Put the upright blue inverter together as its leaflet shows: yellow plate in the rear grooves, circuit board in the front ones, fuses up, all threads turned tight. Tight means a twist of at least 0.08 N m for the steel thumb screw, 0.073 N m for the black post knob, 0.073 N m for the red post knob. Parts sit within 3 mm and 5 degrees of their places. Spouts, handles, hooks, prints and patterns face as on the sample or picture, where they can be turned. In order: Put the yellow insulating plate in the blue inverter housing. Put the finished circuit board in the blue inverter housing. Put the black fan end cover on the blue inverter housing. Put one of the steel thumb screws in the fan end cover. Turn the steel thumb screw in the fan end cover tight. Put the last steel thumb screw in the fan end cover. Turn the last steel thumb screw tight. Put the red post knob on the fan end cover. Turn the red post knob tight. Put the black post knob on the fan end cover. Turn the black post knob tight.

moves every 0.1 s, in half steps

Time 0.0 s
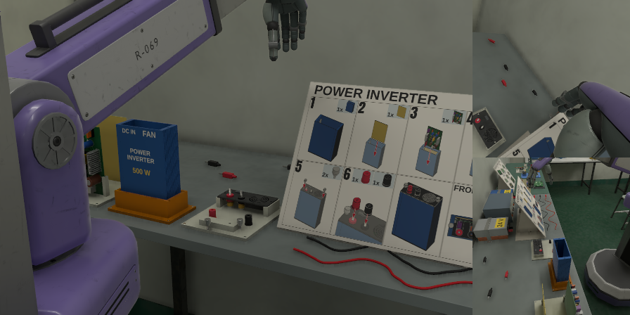C517 R520539565500600500517500599093t515490622i521603619m504605623r487605619l472601598e506497517

R500498498
B500505500
B500518500
B500534500
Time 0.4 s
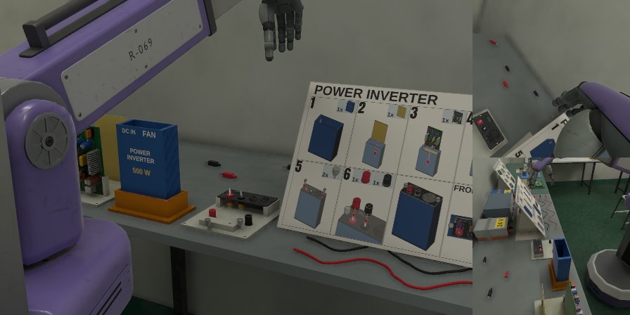C517 R516539566500600500517500599093t515490622i521603619m504605623r487605619l472601598e503497517

B500543500
B501543500
B501534499
B500518499
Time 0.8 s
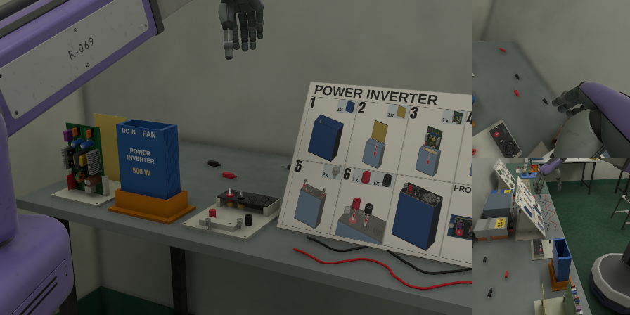C517 R498539569500600500517500599093t515490622i521603619m504605623r487605619l472601598e486497521

hold
hold
hold
hold
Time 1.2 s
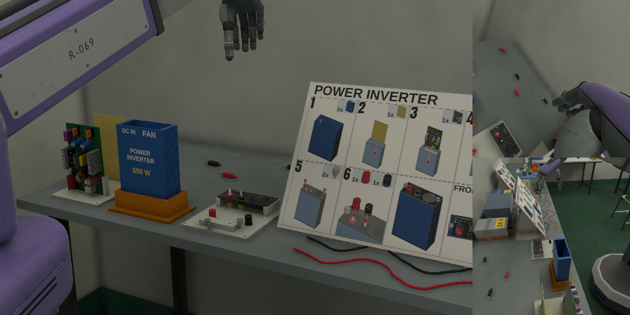C517 R499539569500600500517500599093t515490622i521603619m504605623r487605619l472601598e485497521

hold
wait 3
Rr500497501
Ri501500500m501500500r500478503l501490505
Ri502500500m502500500r501450493l503466506
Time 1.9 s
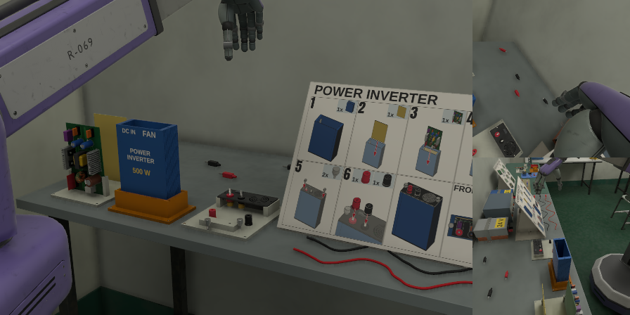C517 R499539569500600500517500599093t515490622i521603619m504605623r487598621l472599600e485497521

Ri502500500r503435467l507443491
Rr503454460l508447472
Rr502478467l506468470
Rr501495489l503490482
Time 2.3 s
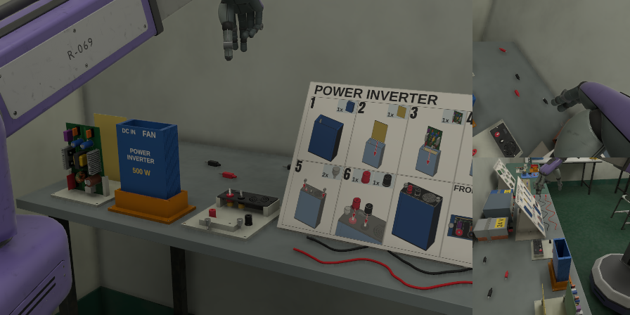C517 R499539569500600500517500599093t515490622i523603619m506605623r490533584l479536581e485497521

Rr501499497l502496491
R498500500t500503500i500498501m500498500r501499497l502498494
R488502505500502500500t500506500i500495502m500494500
R475506514500504500500t500509500i500492502m500491500
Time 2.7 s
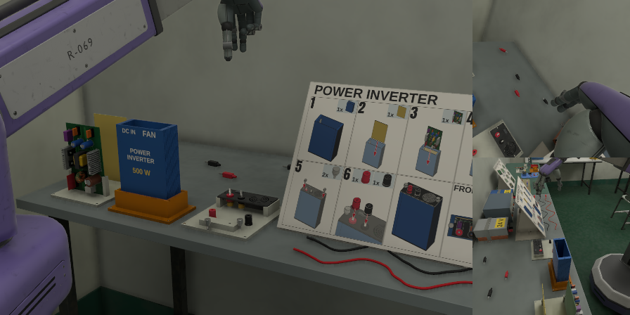C517 R498540569500600500517500598093t515493622i523601620m506603623r492531579l481532571e484497521

R456514528500506500500t500510500i500491502m500490500
R437522541500508500500t500510500i500491502m500489500
R420528552500510500500t500511500i500493502m500489500
R410530559500512500500t500510500i500492501m501489500
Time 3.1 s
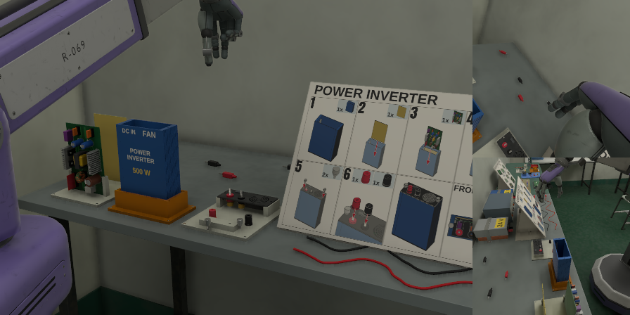C517 R486544577500600499523501597069t515506622i523590623m506589623r492531579l482532570e473501528

R407530562502514500500t500508500i500491500m501489500
R407530562502514500500t500506500i500489500m500489500
R406530560502512500500t500505500i500489500m500489500
R406530560500512500500t500506500i500489500m500489500
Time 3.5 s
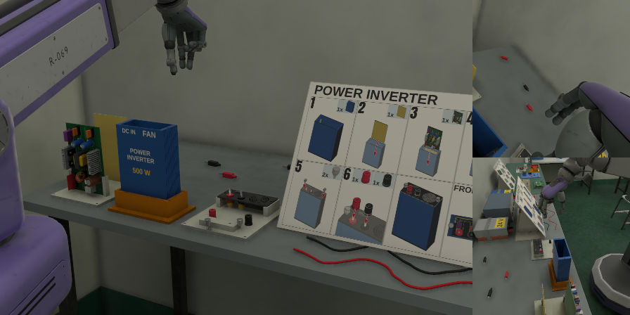C517 R468550590500600500532500595046t515515622i523577623m506575623r492531579l482532570e455506539

R406530560500512500500t500506500i500489500m500494500
R406530560500514500500t500507500i500494500m500495500
R408530559502514500500t500507500i500495500m500496500
R408530559502512500500t500508500
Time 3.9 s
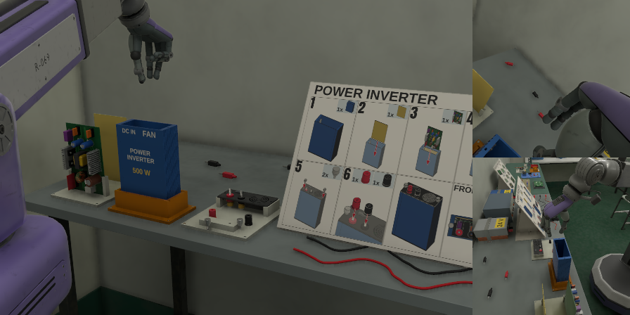C517 R449557602501600500541500591029t515523622i523567623m506566623r492531579l482532570e437511551

R408530559502512502500t500505500
R412528555500512502500i500499500
R424524548500510500500t500508497i500495499m500496498r500500498l501500499
R441520537500508500500t500503500i501500500m500500499r500500499l501500500
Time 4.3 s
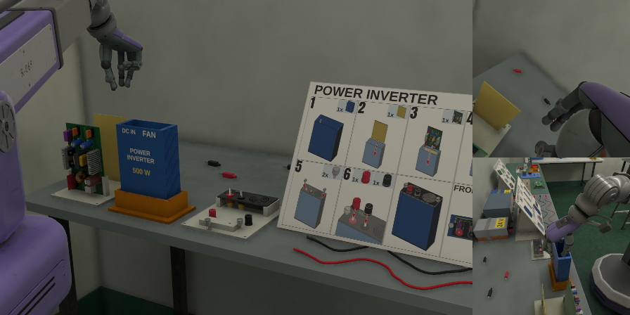C517 R431563614500600499548500588019t515529622i523564623m506564623r492531578l482532570e420516563

R460512525502506500500i500501500m500501500
R477506514l500500501
R490502505i500501500
R498498500500500502500
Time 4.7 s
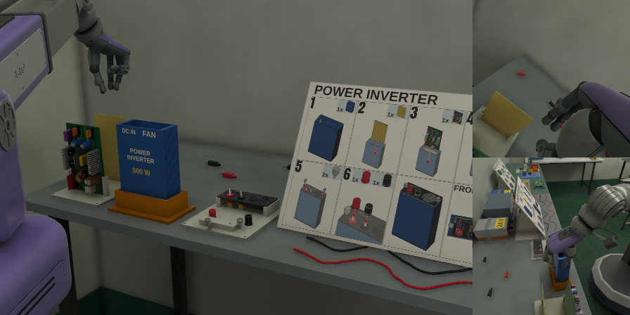C517 R425565618501600500551500586019t515530622i523565623m506565623r492531578l482532570e414518567

hold
hold
R502498496
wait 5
R504494496
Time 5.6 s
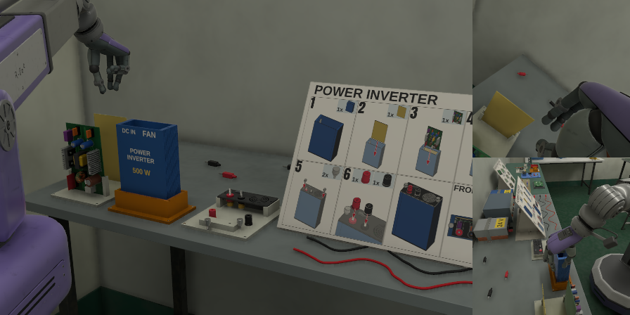C517 R425565618500600500551500586019t515530622i524565623m506565623r492531578l482532570e415518567

hold
hold
hold
R498504506
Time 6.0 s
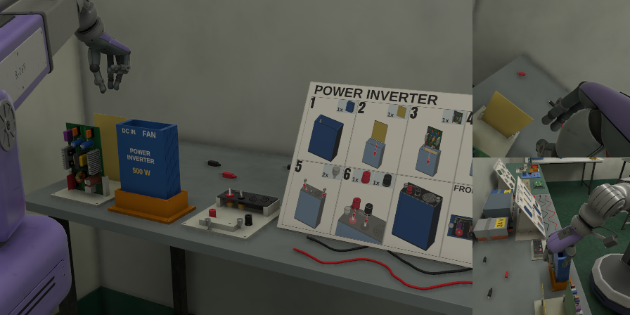C517 R425565618500600500551500586019t515530622i524565623m506565623r492531578l482532570e415518567

R496510520
R491522543
R487532559
R483544570
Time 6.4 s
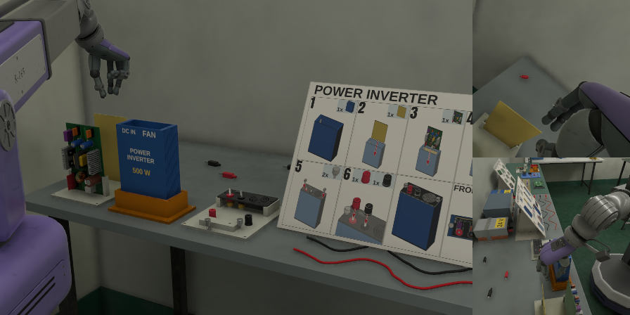C517 R423571627500600500550500586019t515530622i524565623m506565623r492531578l482532570e413522575

R485550567
R490554549
R492554531
R497550512
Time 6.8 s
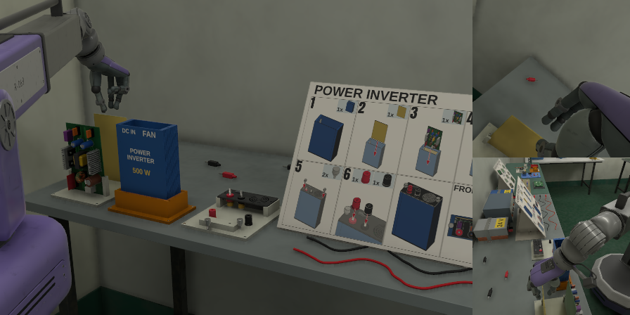C517 R420582637500600500551500586019t515530622i524565623m506565623r492531578l482532570e411531586

R500544502
R502532498
R502518498
R502506498
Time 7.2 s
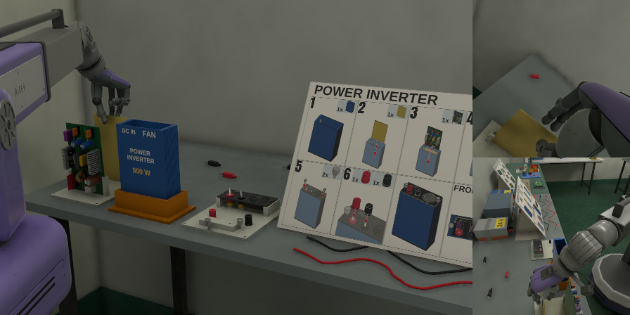C517 R420588637500600500551500586019t515530622i524565623m506565623r492531578l482532570e411538586

hold
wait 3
Rt500505500i500497500m500497500
Rt500506500i500496500m500496501
Rt500506499i500495499m500496500
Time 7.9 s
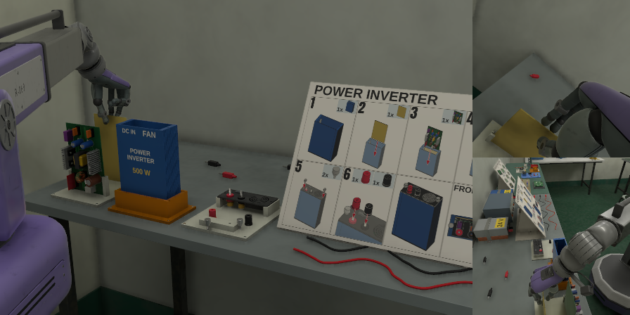C517 R420588637500600500551500586012t515535622i524562623m506562623r492531578l482532570e411538586

Rt500505499i500496499m500495500
Rt500504500m500494500
Rm500495500
Rt499503500m500495500
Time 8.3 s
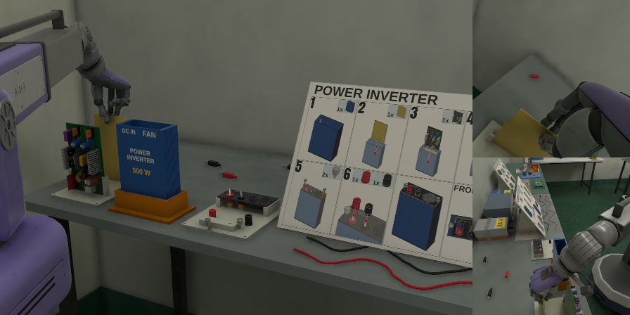C517 R420588637500600500551500586003t516539622i524559622m506555623r492531578l482532570e411538586

Rt499504500m500495500
Rt500504500m500498500
Rt500500499i500501500m500500499
Rt501505498i500503501m499495498l501500500
Rt501511495i499500500m499492496r500499496l501500497
Rt502515493i499496499m499490495l502499496
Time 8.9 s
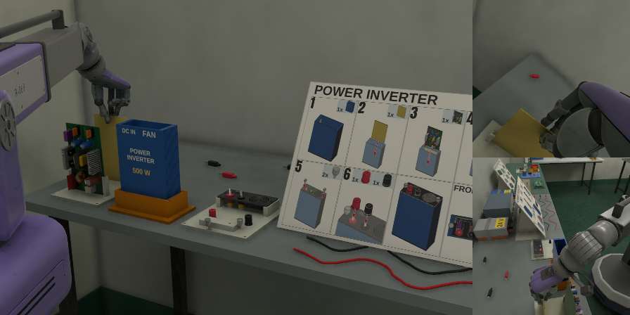C517 R420588637500600500551500586001t515541622i524561622m506554623r492531577l482532569e411538586

Rr500499496l502499496
Rt501513494r500499496l502499496
Rt501512495m499489495r500499496l501499496
Rr500499496l501499496
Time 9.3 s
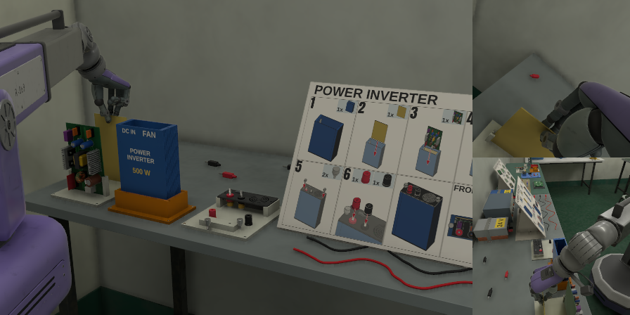C517 R420588637500600500550500586000t515543621i523557621m507554623r492529572l484530564e411538586

Rr500499496l501499496
Rr500499496
Rr500499496l500500498
R502492498r500499496l500501499
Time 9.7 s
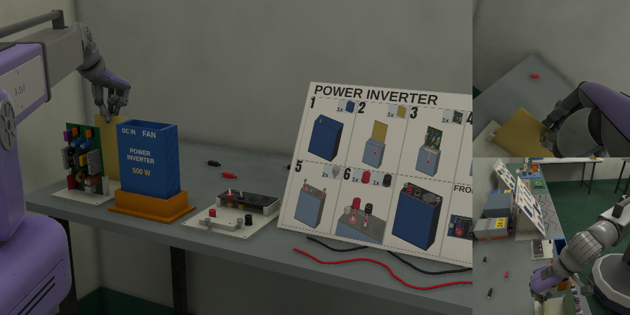C517 R420588637500600500550500586000t516542621i523556621m508554623r492528568l484530559e411538586

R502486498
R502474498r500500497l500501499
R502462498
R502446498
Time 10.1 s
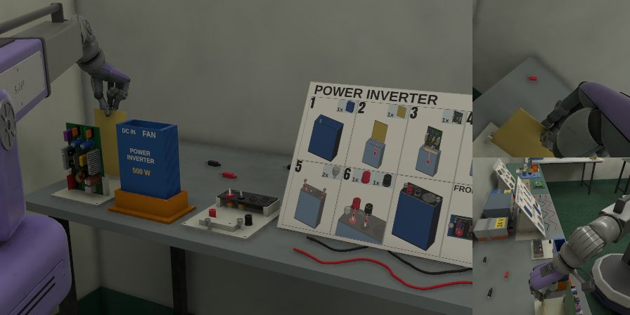C517 R420583637500600500550500586000t515543621i523557621m508554624r492528565l483531557e411535586

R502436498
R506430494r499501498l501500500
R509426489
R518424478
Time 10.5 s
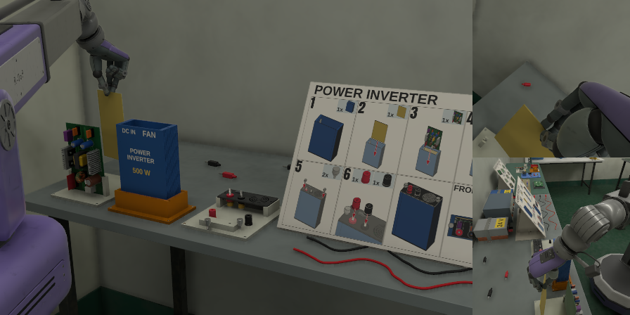C517 R421569636500600500550500586000t516543621i523558622m507553623r492528565l483531557e411523585

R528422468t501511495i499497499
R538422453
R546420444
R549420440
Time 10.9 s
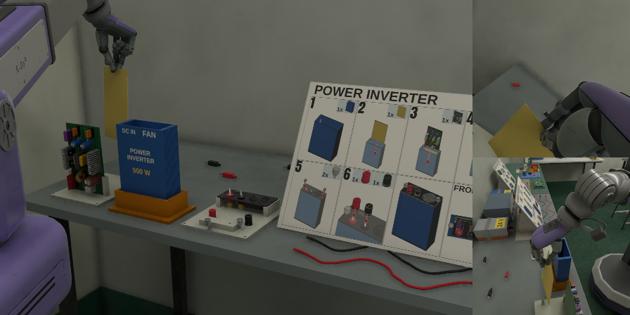C517 R429554627500600500550500586000t516543621i522558622m507553623r492529565l483531557e417510577

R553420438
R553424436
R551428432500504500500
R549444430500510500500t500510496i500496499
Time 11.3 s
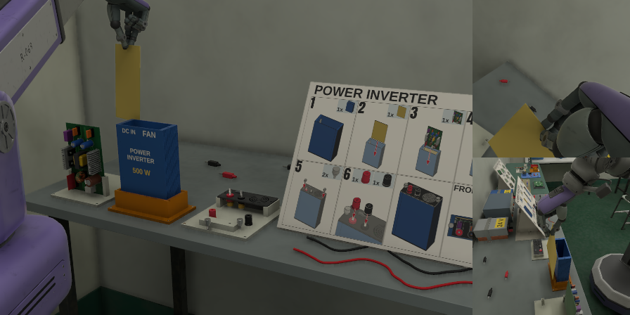C517 R439539614500600501552500585000t516543621i522558622m507553623r492529565l483531557e426497565

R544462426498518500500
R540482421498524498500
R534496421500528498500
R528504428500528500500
